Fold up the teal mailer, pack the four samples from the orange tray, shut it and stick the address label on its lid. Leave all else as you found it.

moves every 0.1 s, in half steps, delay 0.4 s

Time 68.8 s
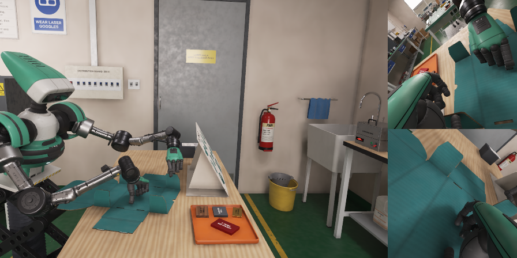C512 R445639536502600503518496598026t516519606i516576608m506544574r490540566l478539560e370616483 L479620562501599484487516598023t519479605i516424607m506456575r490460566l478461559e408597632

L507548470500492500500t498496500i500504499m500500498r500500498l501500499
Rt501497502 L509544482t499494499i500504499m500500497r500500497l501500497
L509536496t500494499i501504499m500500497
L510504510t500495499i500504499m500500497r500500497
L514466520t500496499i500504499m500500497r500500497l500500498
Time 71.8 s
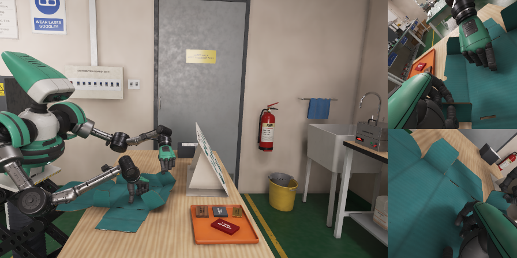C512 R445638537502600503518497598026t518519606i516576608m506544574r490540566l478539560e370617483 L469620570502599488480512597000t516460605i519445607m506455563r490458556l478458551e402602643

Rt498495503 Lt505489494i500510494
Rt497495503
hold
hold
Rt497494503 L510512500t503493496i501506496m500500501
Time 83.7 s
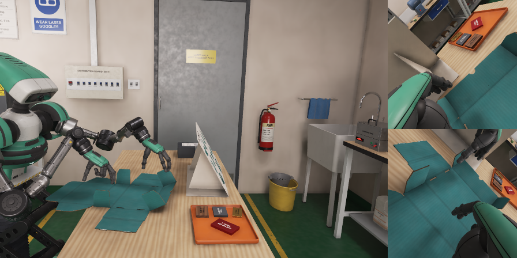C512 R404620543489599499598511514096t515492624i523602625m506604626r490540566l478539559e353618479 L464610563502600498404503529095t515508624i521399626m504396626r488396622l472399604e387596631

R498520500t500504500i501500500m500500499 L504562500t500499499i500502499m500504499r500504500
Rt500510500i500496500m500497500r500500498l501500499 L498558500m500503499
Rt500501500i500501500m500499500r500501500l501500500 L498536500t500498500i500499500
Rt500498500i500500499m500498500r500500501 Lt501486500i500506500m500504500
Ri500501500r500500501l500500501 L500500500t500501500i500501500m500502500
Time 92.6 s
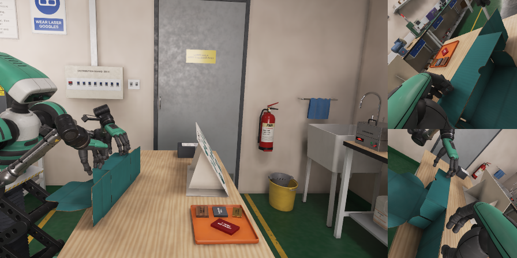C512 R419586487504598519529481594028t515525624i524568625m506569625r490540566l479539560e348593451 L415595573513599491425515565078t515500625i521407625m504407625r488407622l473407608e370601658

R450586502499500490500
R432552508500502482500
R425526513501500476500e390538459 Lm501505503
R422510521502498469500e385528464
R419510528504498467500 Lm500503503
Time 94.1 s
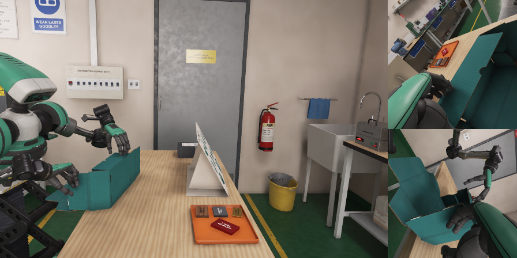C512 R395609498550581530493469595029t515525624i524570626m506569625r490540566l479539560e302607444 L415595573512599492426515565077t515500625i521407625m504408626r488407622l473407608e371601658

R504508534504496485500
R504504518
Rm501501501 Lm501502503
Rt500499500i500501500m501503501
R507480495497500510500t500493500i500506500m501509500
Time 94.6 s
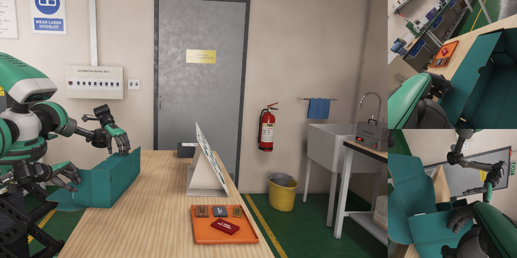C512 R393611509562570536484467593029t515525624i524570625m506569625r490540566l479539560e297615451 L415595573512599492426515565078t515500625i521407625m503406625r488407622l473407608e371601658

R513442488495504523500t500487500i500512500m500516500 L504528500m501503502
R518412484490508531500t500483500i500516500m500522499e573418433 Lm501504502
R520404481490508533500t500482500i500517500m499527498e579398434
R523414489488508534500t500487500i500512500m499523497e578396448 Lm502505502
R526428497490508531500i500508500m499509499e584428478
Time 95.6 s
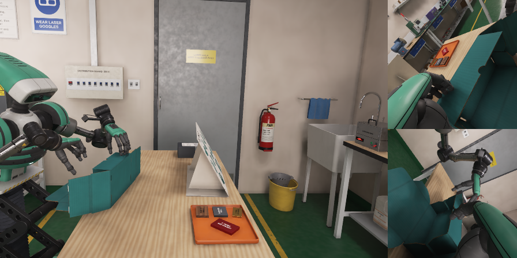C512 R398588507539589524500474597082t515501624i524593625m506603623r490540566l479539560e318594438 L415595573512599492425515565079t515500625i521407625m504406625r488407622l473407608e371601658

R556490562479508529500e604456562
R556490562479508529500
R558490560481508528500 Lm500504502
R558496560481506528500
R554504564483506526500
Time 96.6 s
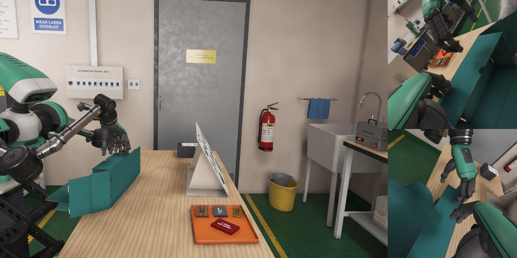C512 R421582534489599491516511598078t515500624i524593625m506594625r490540566l479539560e370577468 L415595573512599492425515565078t515500625i521407625m504407625r488407622l473407608e371601658

hold
hold
hold
hold
R508502499
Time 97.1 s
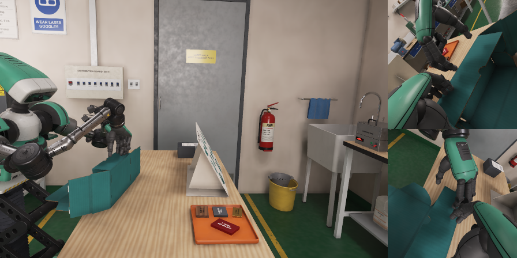C512 R423587541487598489517513598078t515500624i524593625m506594625r490540566l479539560e374577476 L415595573512599492425515565078t515500625i521407625m504407625r488407622l473407608e371601658

hold
R508504501
Lm500504503
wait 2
R504504500
R504516500502500500500
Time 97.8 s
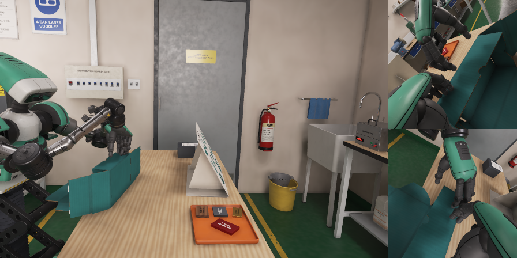C512 R424587541487599489517513598078t515500624i524593625m506594625r490540566l479539560e374577477 L415595573512599492425515565078t515500625i521407625m504407625r488407622l473407608e371601658

R504528502504500502500
R504530502
R504522500
R504516500
R504516500
R504520500
R506524497
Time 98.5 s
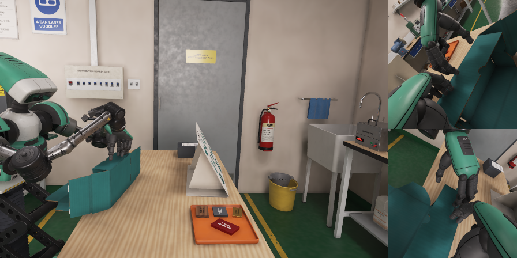C512 R424591542486599491517511598078t515500624i524593625m506594625r490540566l479539560e373580476 L415595573512599492425515565078t515500625i521407625m504406625r488407622l473407608e371601658

R506526497 Lm501505502
R505530495m500502502
R505530495m500503503 Lm501506502
R505532495m499504504
R505534495
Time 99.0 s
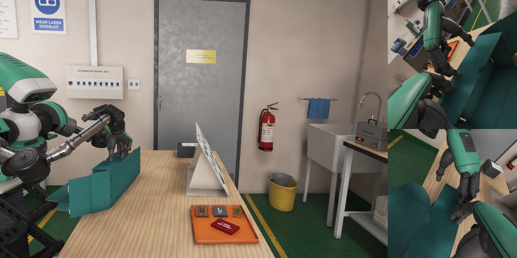C512 R424593542488599493517509598077t515500624i524593625m506592623r490540566l479539560e373581475 L415595573512599492425515565078t515500625i521407625m504406625r488407622l473407608e370601658

Rm498505505
Rm498506505
Rm498507505 Lm501506502
hold
R507536495m498508504
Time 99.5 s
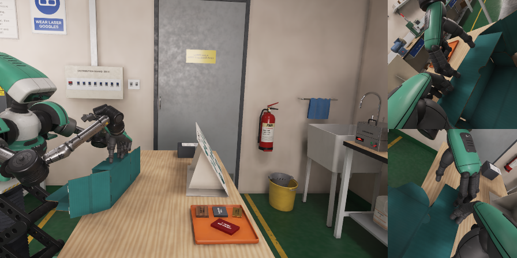C512 R424594543489599495517507598076t515500624i524593625m507590623r490540566l479539560e372582475 L415595573512599492425515565078t515500625i521407625m504406625r488407622l473407608e370601658

Rm498509504
L509502505
R507538495m497510504 L512462513505502511500m501507502
Rm497511504 L526438529503510508500
L538438548498522502500m500500499
R498536498m499511503 L548464563498532502500m499495498
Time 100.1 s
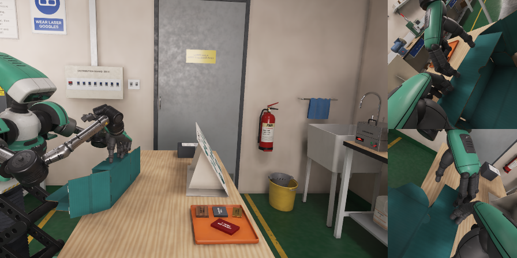C512 R424593542490599496517506598076t515500624i524593625m507590625r490540566l479539560e372583474 L415595573512599492425515565078t515500625i521407625m504406625r488407622l473407608e370601658

Rm500511503 L553482570496538500500
L555492570496538500500
Rm501512502 L555496568496538498500
Rm502512502 L553496568496536498500
L553496568496536498500
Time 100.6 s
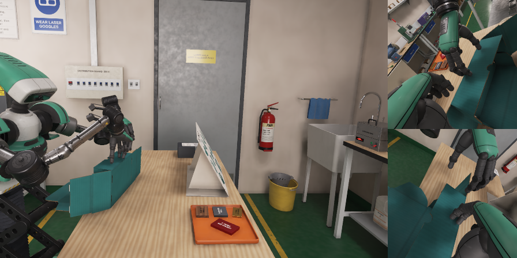C512 R424593542490599496517505598077t515500624i524593625m504592625r490540566l479539560e372583474 L420584581508599492434511575076t515500625i521407625m505411626r488407622l473407608e373596659

Rm502513502 L540498552498528498500
L523500525
L509502505500504500500
Rm501514502
Rm500514502
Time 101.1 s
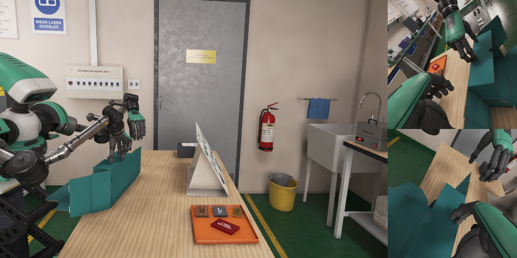C512 R424593542490599496518506598077t515500624i524593625m506592625r490540566l479539560e372583474 L432581598505599486462515591078t515500625i521407625m504407625r488407622l473407608e372594661

L506504501
hold
Rm500514502 Li500499501m500499500
Rm500515502 Lt500503500i501496501m501497500r500508499l500501500
Lt500508499i502492500m501493500r500530491l502522503
Rm499515502 Lt500511498i502491499m502489500r501548468l506548489
Lt500509498i502494499m502490500r502543453l507552462
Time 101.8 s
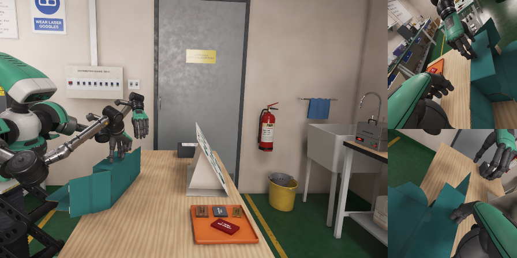C512 R424593542490599496518506598077t515500624i524593625m507592625r490540566l479539560e372583474 L434581601505599485468516594078t515500625i521407625m504407625r488407622l473407608e373593661

Rm499515501 Li501495499m501493500r502523455l503530451
Rm499516501 Lr501506475l500507465
Lm500499500l499497485
Lr500500498l500499496
L511506507500508500500t500489502i500505501m500505500r500499499l501500497
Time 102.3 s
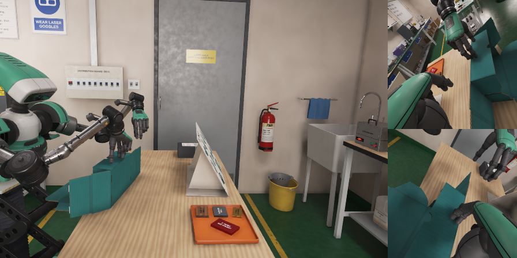C512 R424593542490599496518506598077t515500624i524593625m506592625r490540566l479539560e372583474 L434581601505599485468516593096t515511623i523396625m506396625r489458583l479461586e373593661

Rm500515502 L526510519496522500500t500483502i500510501m500510500
R502536502 L540512529494532501500t500483501i500512501m500512500
L544516533492538501500t500488500i500512500m500512500
L542520533492540501500t500489500i500512500m500512500
L542530531492540501500t500487500i500511500m500512500e529470476
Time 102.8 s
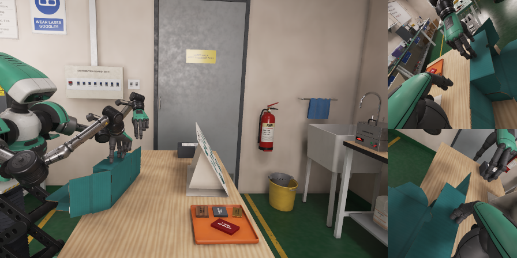C512 R424593542490599496518506598078t515500624i524593625m506593625r490540566l479539560e372583474 L435581602505599485472516595095t515507624i524397625m506396625r490460567l479461560e373593660

L536548528494534499500t500484500i500512500m500512500e518478486
L523580521496522498500i500512500m500512500e500506498
L499598512498510498500t500498500i500512500m500512500
L465598510500504496500t500498500i500505500m500505500
L441574511499500488500i500505500m500505500
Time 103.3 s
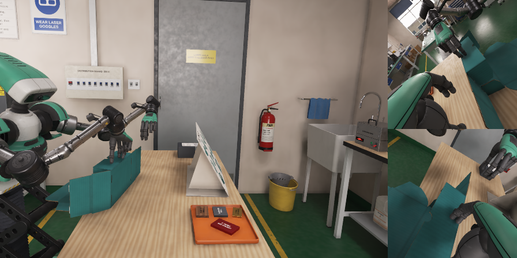C512 R424593542490599496518506598078t515500624i524593625m506593625r490540566l479539560e372583474 L444585609498597477504523597054t515485625i524416626m506416625r490460567l479461559e380588654

L429542511496500480500t501495499i500503499m500502499r500500499
L422518505491500473500t501487497i500508499m500507498r500500497l500499498
L411510497488502467500t502481495i499510498m500510497l501500497
L406512485486502465500t501488497i500506499m500507498r500500497l501500497
L410514471486504465500t499509502i501495501m500497501r500500502l500500502
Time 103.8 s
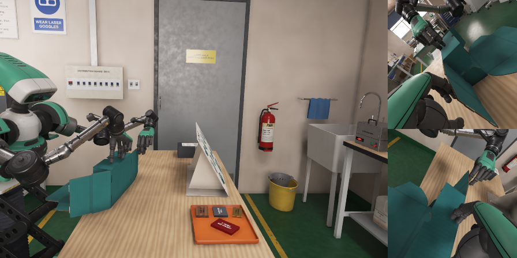C512 R425593542490599496518506598078t515500624i524593625m506592625r490540566l479539560e372583474 L438605612503597476512524596033t515477625i523429626m506428626r490460567l479461559e372597660

L423514461486504467500i501490502r500500502l500500502
L444514456487506473500i501490502
L459512457489506479500i500497500m501497501r500500501l500500501
L467512458490504483500i500501499m501498501
L471512459492504483500
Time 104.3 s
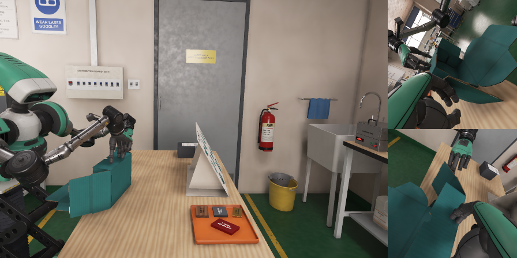C512 R424593542490599496518506598077t515500624i524593625m507592625r490540566l479539560e372583474 L416607608530589466522528593017t516467622i523435625m506434624r490460565l479461558e344605675

L481512458490506483500i500501500
L491510459490506481500
L495512458490506483500
L497512456489506479500
L498514454488508471500
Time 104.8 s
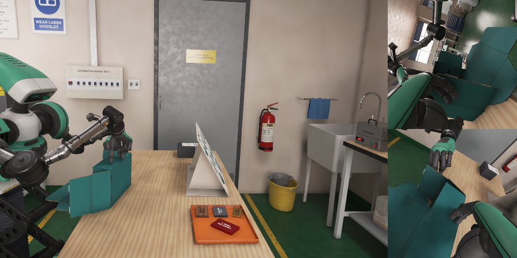C512 R424593542490599496518506598077t515500624i524593625m506592625r490540566l479539560e372583474 L406609597545578457531531590030t515475624i524430625m507431625r490460566l478461559e329615671

Rm499516502 L505514457490504467500
L510510467497498472500m500498501
L513506474503494477500
L514504480506492479500m500496501
L516504480506490481500m499495502
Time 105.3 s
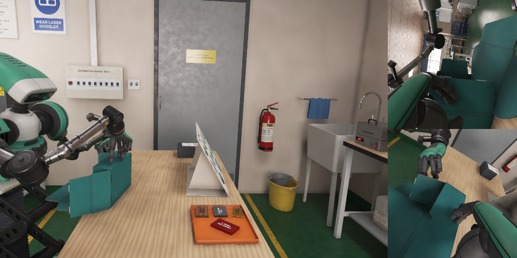C512 R424593542490599496518506598077t515500624i524593625m506592625r490540566l479539560e372583474 L404611586557563447542532585029t515475624i524430625m507432625r490460566l478461559e324622665

L518502484506488481500m499493502
L520502485506488483500
L521502487504492483500m500491503
Rm501516501 L525502487502492482500
L531504490501490478500m500493503
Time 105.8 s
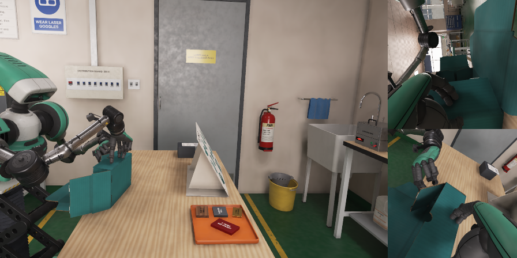C512 R424593542490599496518506598077t515500624i524593625m506592625r490540566l479539560e372583474 L407611580571551453543522588028t515475624i524430625m506435624r490460566l478461559e321625661

Rm502516501 L536506494501486474500
L536506498501484474500
Rm502515502 L531506504502486480500m500501500
L526506511503490488500
Rm502514502 L520506516501494494500m500504499
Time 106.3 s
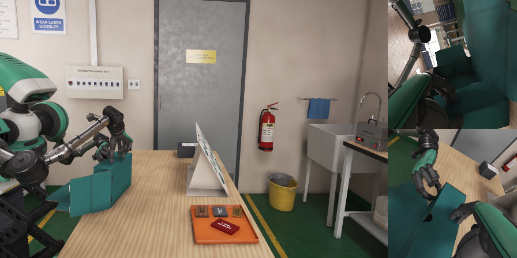C512 R425593542490599496518506598078t515500624i524593625m505593624r490540566l479539560e372583474 L412611577583539460538512592032t515475624i524430625m506427626r490460566l478461559e320627659

Rm503514502 L516504518i500501500m500506498
L512502517t500497500i500501500m500505498
Rm503513502 Lt500496500i500501500
L505500505m500504498
L502498504t500497500m500503498
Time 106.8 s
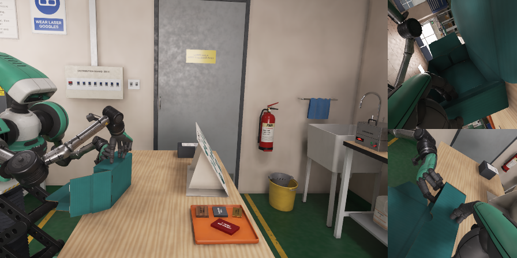C512 R425593542490599496518506598078t515500624i524593625m506594624r490540566l479539560e372583474 L417611578591527468532506595034t515475624i524428626m506423627r490460566l478461559e317629656

Rm502512502 L502498502t500497501m500503499
Rm502512503 L504498503t500497500m499502499
Lt500497500m499501499
Lt500495500
Lt500496500m500501500
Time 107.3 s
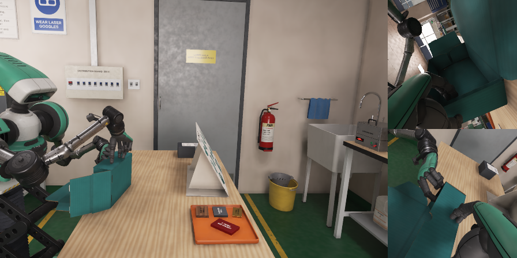C512 R425593542490599496518506598078t515500624i524593625m507593624r490540566l479539560e372583474 L417610579591527468532506595031t515471624i524426626m507423626r490460566l478461559e317629656

Lm500501500
Lt500496500
Lt500496500m500501500
Rm501513502
Lt500496500
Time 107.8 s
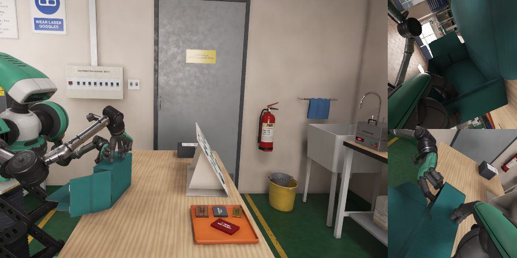C512 R425593542490599496518506598078t515500624i524593625m507593625r490540566l479539560e372583474 L417610579591527468532506595026t515465625i525426626m506422626r490460566l478461559e317629656

Lt500494498i499507499m500505499r500500499
Lr500500498l500500499
Lr500500497l501500498
hold
Lm499503499
Lt501494498m499504499r500499499l500499499
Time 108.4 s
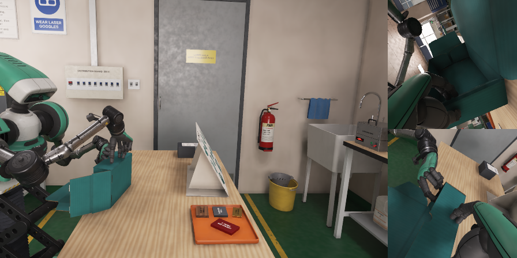C512 R425593542490599496518506598078t515500624i524593625m506593625r490540566l479539560e372583474 L417610579591527468532506595022t515461625i525426626m507422626r490460566l478461559e317628657

Lt501492497i498507498r500499498l500499499
Lt501491497m500505499l500499498
Lt501490496i498508498m500506498
Lt501490496i499509498r500500499
Lt501489496m500506499r500500499l500500499
Lt501488496i499509499
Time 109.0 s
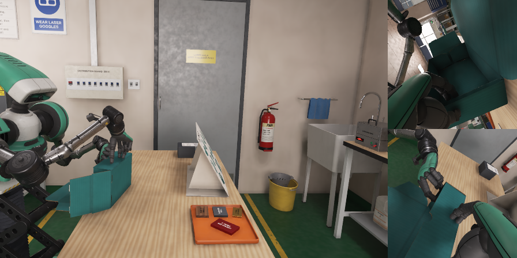C512 R425593542490599496518506598078t515500624i524593625m506593625r490540566l479539560e372583474 L417610579591527468531506595021t515461624i525427626m506423625r490459563l479460557e317629656

Lt501487495i499510498m499506499r500499499
hold
Lt501485494i499510498m499507498r500499499l500500499
hold
Rm501514502 Lt501483493i498511498m500507498r500500498
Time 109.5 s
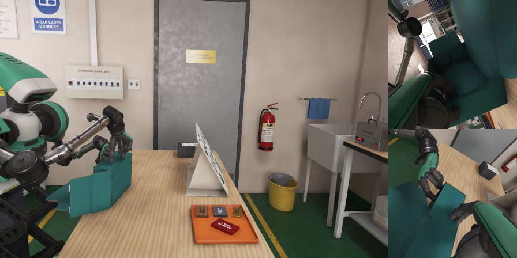C512 R425593542490599496518506598078t515500624i524593625m506593625r490540566l479539560e372583474 L417610580591527468531506595018t516460623i524429625m507425625r490459561l478460555e317629657

Lt501482492i498511497m500507498l501499499
Lt501481492i498511497m500507498
R498520500 Lt501480491i499512497
R498476496 Lt501480491m500506498r499499499l500500499
R496444480491502505500t500505500i500495500m500499501 Lt501479491i498512497m500507498
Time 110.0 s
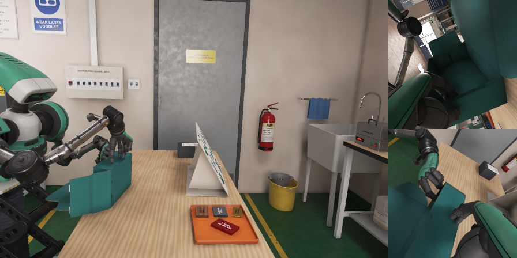C512 R425593542490599496518506598078t515500624i524593625m507592625r490540566l479539560e372583474 L418610580591527468531506595014t516459623i524431625m506428625r490458560l478460554e317629657

R491436445500510498500t500510500i500489500m500494498 Li498513496r500499499l500500499
R483456405507516493500t500512500i500487500m499492498 Lm500508497r500499498l500500499
R478480382513520490500t500512500i500488500m499494499 Lt501485493i499511497m500506498l500499499
R479492378515522488500t500511500i500488500m500490500 Lt501483493i499512497m500507498
R479498380515524488500t500510500i500488500m500488500e417520411
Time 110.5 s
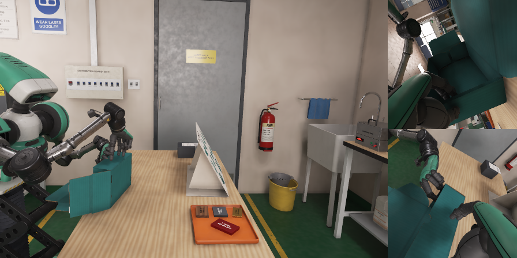C512 R424588541487599493518509598081t515501624i524592625m507602627r490540566l479539560e373579475 L418610580591527468531507595011t515456623i524432625m506429624r490458558l478459553e317629657

R480498382515522488500t500509500i500488500m500488500e410514418 Lt501481491l500500499
R480500382515522490500t500509500i500495500m500488500e407510429 Lt501479490i498514496m500509497
R484508381517520490500t500508500i500495500m500488500 L504496500503498506500t502476488i498516495m500511496
R492526384519516488500t500503500m500488500 L514486498504496520500
R503548393521512487500t500503500m500493500 L524478497505494528500t502476488i498517495
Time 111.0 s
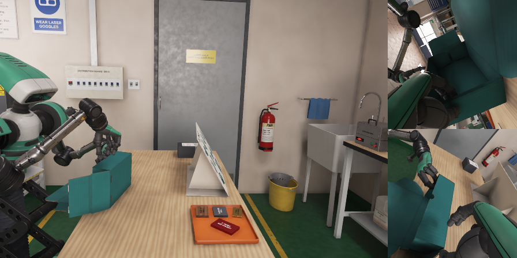C512 R420582514497600505535497594046t515518624i524573625m506585625r490540566l479539560e358583455 L418610580591527468531507595011t515456623i524431625m506429625r490457556l478458551e317629657

R517572407523506487500t500502500m500495500 L526482499505494528500t501478490i498515496m499510497
R527588422525500487500t500502499i500498499m500499499 L522488497505496524500t501484493i498512497m499507498
R533598436523496487500t501507498i499496499m500497499r500500498l500500499 L518492498505496522500
R534602444523494489500t500500499i499500500m500499500r500501500l501500500 L518492498505496522500
R536604445523492489500t500503500i500499500m500498500r500500499l500500499e519544524 L520494498507496521500
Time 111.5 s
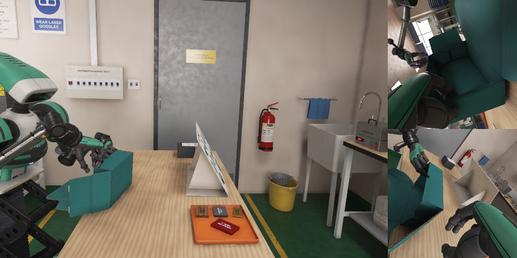C512 R417586485510598520548478585024t515527625i524564625m506568625r490540566l479539560e334586440 L420608579588537471529508596010t515456623i525432625m507429624r490457556l478458551e325628657

R531590454519494490500t500506499i500498500m500496499r500501498l500501498e525534525 L520496496506496519500
R519554474509496493500t501510498i500496499m500495498r500500497l501500497e518518516 L520496496504496520500
Rt500496501i500502501m500500501r500500501l500500501 L518494498504496520500
L516498498505498522500
Rt499492502l500500502 L518500498507498521500
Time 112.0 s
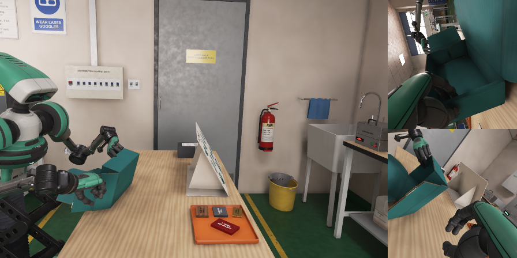C512 R425609469519590540542456579018t515531623i523563625m506565625r490540565l479539559e330597443 L425606579580555476523508597011t515457623i524432625m506430624r490457556l478458551e340626656

Rm500501500r500500501 L520502496507496521500
L520502496506496519500
L520502496506496519500
L518504498506498519500
L518506498507498521500
